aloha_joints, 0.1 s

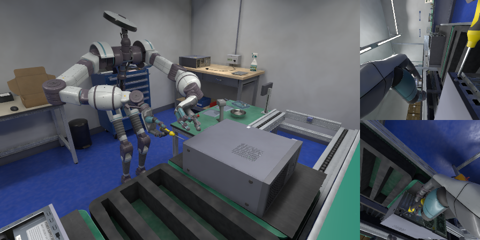R joints 86 56 -79 109 30 -51 -115, 837 -250 1012, 99 12 -2, -2 5 -100, 14, tips 23 40 153, 34 73 154, 9 75 154. L joints 98 -4 -72 35 -55 20 65, 1054 -262 1108, 83 -28 -48, 13 94 -32, 24, tips 21 -27 153, 22 -89 155, 9 -54 93. Torso joints 495. Base. Camera 1582 -840 1496, -66 63 -41, 69 72 -1
[1.718, -0.063, -1.262, 0.602, -0.959, 0.346, 1.132, 0.20, 0.021, -0.027, 0.153, 0.022, -0.089, 0.155, 0.009, -0.054, 0.093, 1.500, 0.982, -1.386, 1.910, 0.517, -0.892, -2.008, 0.12, 0.023, 0.040, 0.153, 0.034, 0.073, 0.154, 0.009, 0.075, 0.154, 0.495, 0.000, 0.000, 0.000]

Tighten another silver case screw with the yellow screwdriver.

[1.719, -0.063, -1.265, 0.605, -0.960, 0.345, 1.136, 0.20, 0.021, -0.028, 0.153, 0.022, -0.089, 0.155, 0.009, -0.054, 0.093, 1.581, 0.888, -1.493, 1.907, 0.388, -1.223, -2.176, 0.00, 0.025, 0.059, 0.147, 0.032, 0.062, 0.150, 0.009, 0.067, 0.150, 0.495, 0.000, 0.000, 0.000]
